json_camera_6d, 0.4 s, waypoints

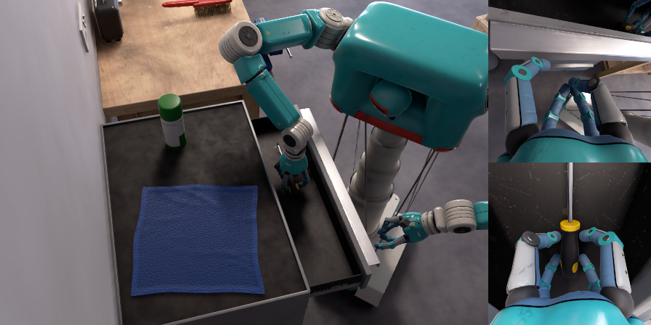R 145 54 1530, 0 62 78, 86 41 -32, 43, tips 0 -26 123, 28 0 123, 0 30 123, -29 0 123. L 382 197 1367, -73 29 62, -55 -79 -28, 0, tips 0 7 122, 45 0 123, 0 -6 122, -7 0 123. Camera 2109, 0 -62 -79
{"right": {"position": [0.145, 0.054, 1.530], "rotation": [0.518, -0.668, 0.535, 0.855, 0.408, -0.320], "gripper": 0.043, "thumb": [0.000, -0.026, 0.123], "index": [0.028, 0.000, 0.123], "middle": [0.000, 0.030, 0.123], "ring": [-0.029, 0.000, 0.123]}, "left": {"position": [0.382, 0.197, 1.367], "rotation": [-0.407, 0.543, -0.734, -0.549, -0.788, -0.279], "gripper": 0.000, "thumb": [0.000, 0.007, 0.122], "index": [0.045, 0.000, 0.123], "middle": [0.000, -0.006, 0.122], "ring": [-0.007, 0.000, 0.123]}}

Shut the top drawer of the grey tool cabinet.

{"right": {"position": [0.145, 0.053, 1.530], "rotation": [0.519, -0.670, 0.530, 0.855, 0.408, -0.322], "gripper": 0.062, "thumb": [0.000, -0.036, 0.123], "index": [0.037, 0.000, 0.123], "middle": [0.000, 0.038, 0.123], "ring": [-0.038, 0.000, 0.124]}, "left": {"position": [0.381, 0.197, 1.367], "rotation": [-0.407, 0.547, -0.731, -0.553, -0.785, -0.280], "gripper": 0.001, "thumb": [0.000, 0.008, 0.123], "index": [0.038, 0.000, 0.123], "middle": [0.000, -0.007, 0.123], "ring": [-0.008, 0.000, 0.123]}}
